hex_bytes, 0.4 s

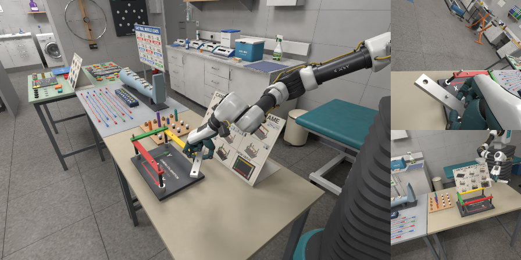R -4 467 580, 1 100 0, -99 1 16, 10, tips 18 29 107, 18 63 108, 7 45 63, -9 41 57, -21 38 54. Base. Camera 1466, -2 52 86, 100 4 0

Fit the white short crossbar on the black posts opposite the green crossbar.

808807806800800800FFF800800800800800800800800800800800800800800800C9D8BB60A
